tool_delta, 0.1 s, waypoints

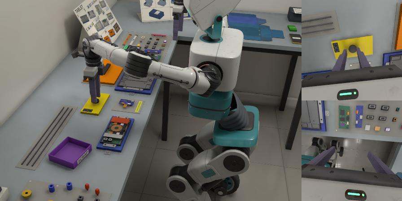R 162 762 1887, 0 100 0, 26 0 96, 128. L -231 863 1375, 0 100 0, 20 0 98, 38. Base. Camera 1726, 1 54 84, 100 -2 0

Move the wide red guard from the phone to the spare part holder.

R501500500 L490485489499499500500 B500500500
